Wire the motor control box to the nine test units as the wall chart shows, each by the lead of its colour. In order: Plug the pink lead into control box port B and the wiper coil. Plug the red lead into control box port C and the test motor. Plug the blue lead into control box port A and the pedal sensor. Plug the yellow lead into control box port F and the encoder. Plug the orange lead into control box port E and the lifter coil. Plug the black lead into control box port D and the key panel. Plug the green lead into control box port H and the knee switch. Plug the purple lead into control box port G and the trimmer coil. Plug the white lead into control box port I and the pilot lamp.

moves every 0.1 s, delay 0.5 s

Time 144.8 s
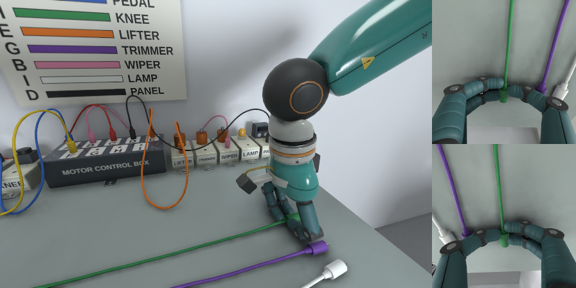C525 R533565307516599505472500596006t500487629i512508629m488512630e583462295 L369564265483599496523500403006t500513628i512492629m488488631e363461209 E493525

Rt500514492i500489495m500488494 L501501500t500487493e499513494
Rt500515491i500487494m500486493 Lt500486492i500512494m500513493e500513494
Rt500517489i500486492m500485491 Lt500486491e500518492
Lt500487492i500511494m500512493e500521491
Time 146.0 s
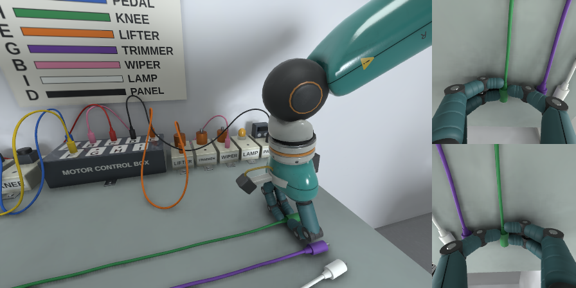C525 R533565307516599505472500596006t500487629i512508629m488512631e583462295 L369564265484599496523500403006t500513629i512492630m488488631e362478199 E493525

R479464506503488513500 L509469510522493488500t500488493m500511494e500472468
R475466508502488516500i500489494e509490493 L514468515525493487500e504490462
R471468509500488519500e518490491 L517468519527493486500t500487492m500512493
R468471509498490524500 L520469523530493484500
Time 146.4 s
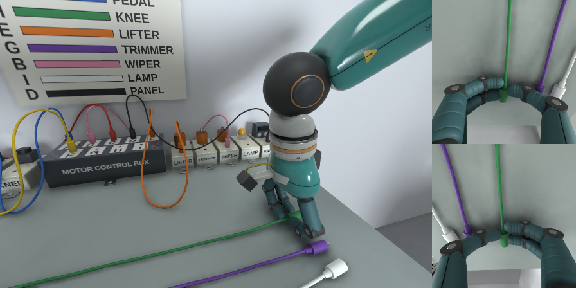C525 R533560307516599505471500596006t500487629i512508630m488512631e585458294 L369561265484599497524501403006t500513629i512492630m488488631e363481194 E493525

R465469511496493528500t500514491i500488493m500488493 L522467527532493482500t500485491i500512493m500513493
R463472512493497531500t500513492i500489494 L524470529532494482500t500484490i500514492m500515492
R461476514490502533500t500515491i500487493m500487493 L524475531531495481500t500483489i500514491m500515491
R459481516488507534500t500516490i500486492m500486492 L522481532529496481500
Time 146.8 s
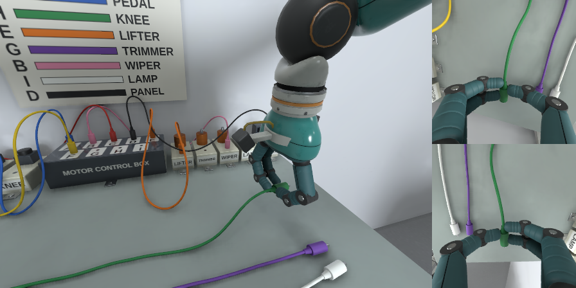C525 R523546310494599510455488589006t500487629i512508630m488512631e592452290 L373548271500596529536528411006t500513629i512492630m488488631e364477179 E493525

R457487517488511534500t500517489i500485491m500485491 L518488532525495481500i500515491
R457492518488515533500 L514495532521494480500
R456497518487519530500e491548501 L511502533518493479500
R454502519488523528500e483544502 L507509533515491479500t500485490i500513492m500514492
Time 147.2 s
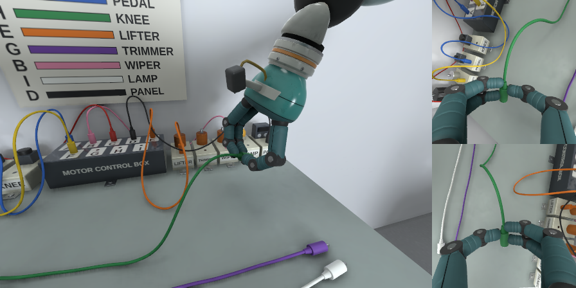C525 R506533315453588501456476587006t500487629i512508631m488512631e599459288 L383533283517570569554552434006t500513629i512492630m488488631e372496167 E493525

R451506520490526525500e474536505 L504514533511488479500t500486491i500512493m500513492
R450509520492527522500e462517512 L502517534507485479500m500513493e539547527
R449510520494528519500e447500518 L501518534505482479500m500513492e552551533
R449511522497529515500e433493518 L499518535503479479500t500484490i500514492m500515492e569552541
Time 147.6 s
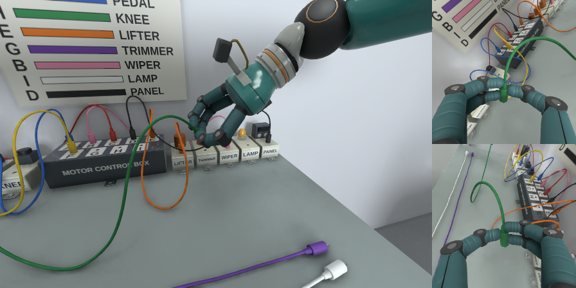C525 R489527321421561499480476595006t500487629i512508631m488512631e600474288 L390528296525539589572554456006t500513629i512492630m488488631e378512169 E493525

R452515525499530510500e425501511 L496518536501476480500t500483489i500515491m500516491e581546550
R455515525500527506500e427511501 L495517536499478484500e576531555
R460515525501522503500e434517493 L495514534498483488500e561515552
R469510521502513501500e450513491 L496509526498490494500e535504538
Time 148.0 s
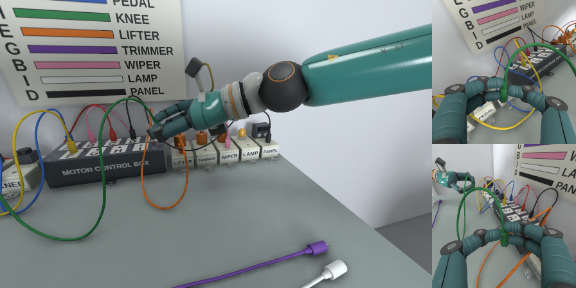C525 R466527332408527528527493596006t500487629i512508631m488512631e583487293 L392533313515514598594530482006t500513629i512492631m488488631e397537184 E493525

R479507514 L497506518499496498500
R489503507500501500500t500516490i500486492m500486492 L497503509t500484489i500514492m500515491
R495501502t500514491i500488493m500487493 Lt500487492i500511494m500512493
Rt500512493i500489494m500489494 L499500500
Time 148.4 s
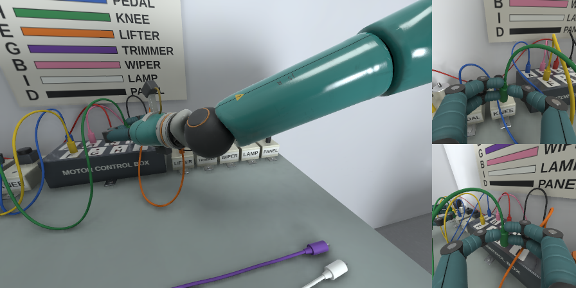C525 R447533344423515562563500578006t500487629i512508631m488512631e553490294 L390540328488512599599503512006t500513629i512492631m488488631e426550205 E493525

hold
hold
hold
hold
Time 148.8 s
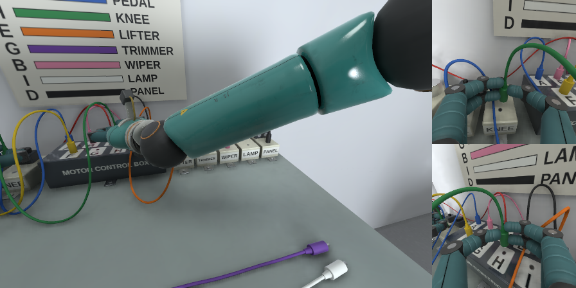C525 R440535350428514568569500572006t500487629i512508631m488512631e545493292 L389542335483514598598500518006t500513629i512492631m488488631e429550211 E493525

hold
hold
hold
hold
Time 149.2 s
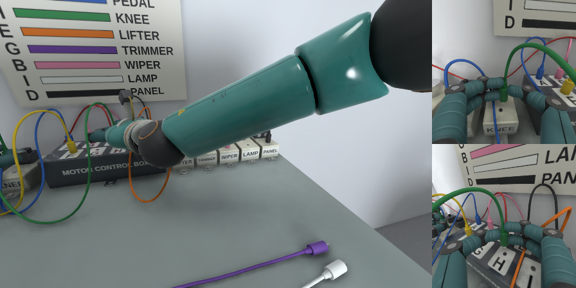C525 R439535350428514568569500572006t500487629i512508631m488512631e545493292 L389542335482514597598500518006t500513629i512492631m488488631e429550211 E493525

hold
hold
hold
hold
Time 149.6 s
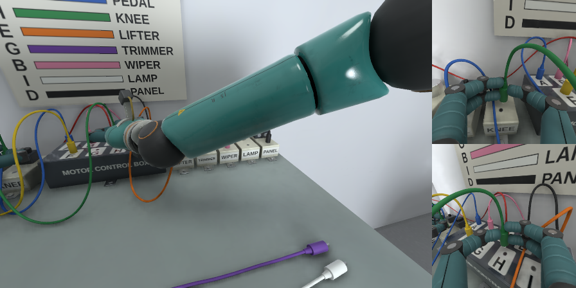C525 R439535350428514568569500572006t500487629i512508631m488512631e545493292 L389542335482514597598500518006t500513629i512492631m488488631e429550211 E493525

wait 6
R501502499499500501500 L499502499501500498500
R501504499499500502500 L498504498502500496500
R501506499499500502500 L497506497502500496500
R501506499 L498507498
R500507500 L499508499
R500506500 L500507500
R500505500 L500506500
R500505500 L500505500
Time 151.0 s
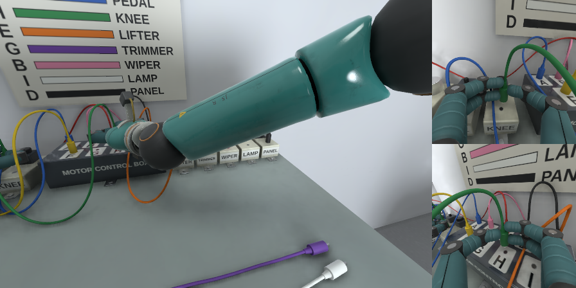C525 R439536350428514568569501572006t500487629i512508631m488512631e545494292 L389543335483513598598497518006t500513629i512492631m488488631e428550210 E493525

R499505500 L500505500
R500505500 L500506500t500486491i500512492m500513492
R500505500t500514491i500488492m500487493 Lt500484490i500514492m500514492
Rt500516490i500486492m500486492 Lt500483489i500515491m500516491
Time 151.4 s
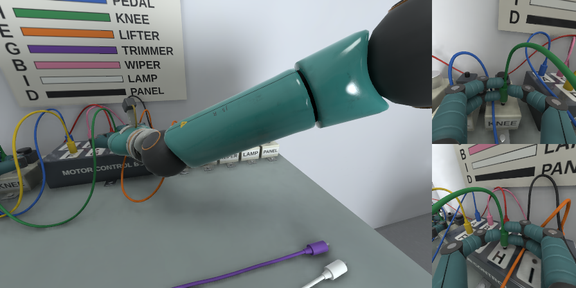C525 R440539349428513568569502572006t500487629i512508631m488512631e545496291 L388546334483512598598495518006t500513629i512492631m488488631e427550209 E493525

Rt500517488i500485490m500485491
hold
Lt500483488m500516490
hold
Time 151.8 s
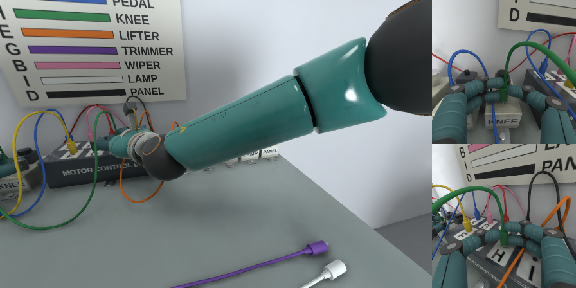C525 R440540350428513568569502572006t500487629i512508631m488512631e544498290 L388547334483512598598495518006t500513629i512492631m488488631e426550208 E493525

L500504501
R500505500 L500508500
R500508500 L500512500
R500511500 L500515500
R500513500 L500518500
hold
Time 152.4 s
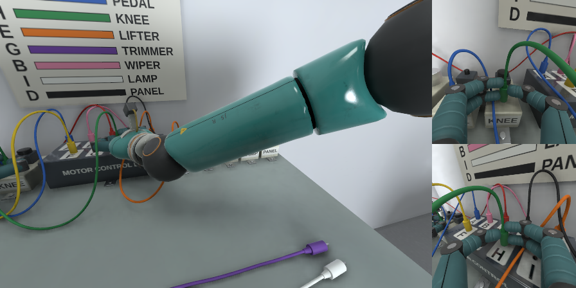C525 R440540350428513568569502572006t500487629i512508631m488512631e544498290 L388547334483512598598495518006t500513629i512492631m488488631e426550208 E493525

L500513500
R500505500 L500508501
R500502500 L500504501
R500500500 L500501501
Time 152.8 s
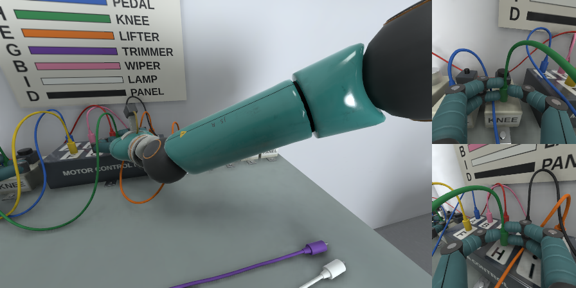C525 R439541350428512568569502572006t500487629i512508631m488512631e543499289 L388549335483511598598495518006t500513629i512492631m488488631e425550208 E493525

R500499500 L500500500
R500498500 L500499500
hold
hold
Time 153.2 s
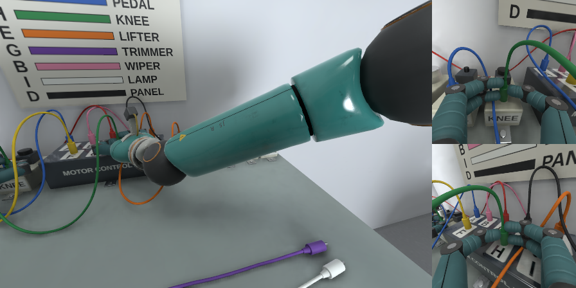C525 R439542350428513568569502572006t500487629i512508631m488512631e543499290 L388549335483511598598496518006t500513629i512492631m488488631e425550208 E493525

R500500500t500515490i500487492m500486492 L500500500t500485490i500512492m500514492
Rt500507495i500497496m500494495 L500501500t500493495i500503496m500506495
Rt500496500i500507499m500503499 Lt500503499i500493499m500496498
Rt500492502i500511500m500507500 Lt500507500i500489500m500493499
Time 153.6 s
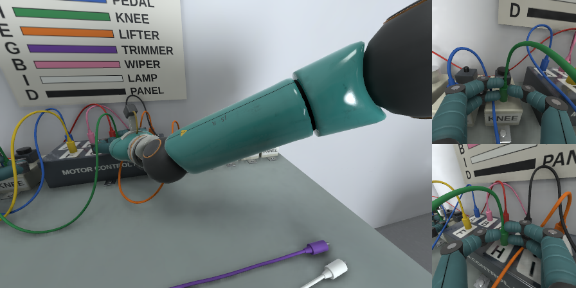C525 R440541349428514568569502572006t500487629i512508631m488512631e544498290 L388548334483513598598495518006t500513629i512492631m488488631e426550208 E493525

R500501500t500492501i500511500m500507500 Lt500508501i500489501m500493500
R501503498i500507501m500507500 L500503499t500507501i500493501m500493501
R506502494t500498499i500502500m500505500 L501502494t500503501
R512499489 L503499487t500500501
